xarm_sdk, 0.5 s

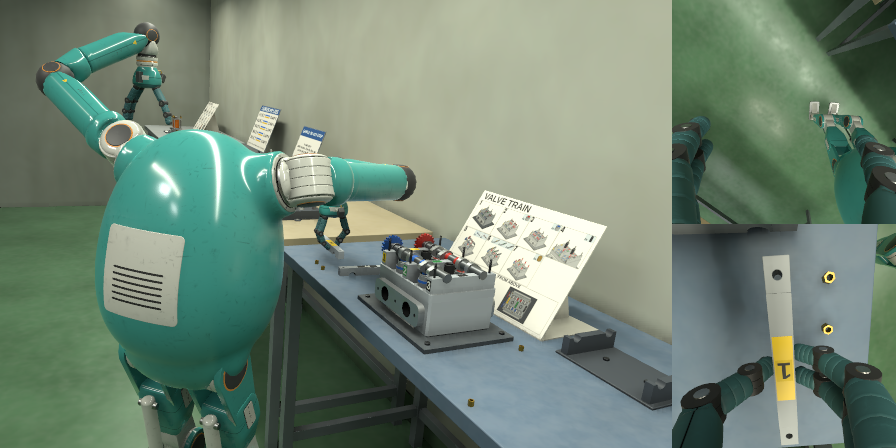R 509 -120 916, 1 -1 -100, -66 75 -1, 13, tips 0 -15 145, 12 14 146, -12 15 146. L 337 430 1256, 0 0 -100, 0 -100 0, 126, tips 0 75 145, 12 -74 147, -12 -74 147. Base. Camera -1069 -713 1400, 91 34 -24, 36 -93 7
right.set_servo_cartesian([509.1, -120.0, 916.1, -179.5, 0.0, -138.7])
right.set_gripper_position(86)
right.move_thumb(0.0, -15.2, 144.7)
right.move_index(11.5, 14.5, 146.4)
right.move_middle(-11.5, 15.0, 145.8)
left.set_servo_cartesian([337.3, 430.0, 1255.8, 179.8, -0.2, 0.0])
left.set_gripper_position(850)
left.move_thumb(0.0, 75.1, 145.5)
left.move_index(11.5, -74.1, 146.5)
left.move_middle(-11.5, -74.1, 146.5)
base.move(0.0, 0.0, 0.0)

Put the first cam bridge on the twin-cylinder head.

right.set_servo_cartesian([449.2, -204.4, 972.0, -179.7, 0.1, -163.6])
right.set_gripper_position(0)
right.move_thumb(0.0, -1.2, 138.8)
right.move_index(11.5, 1.7, 141.8)
right.move_middle(-11.5, 4.3, 141.9)
left.set_servo_cartesian([337.0, 429.4, 1255.8, 179.9, -0.2, 0.0])
base.move(-0.1, -0.1, 0.0)
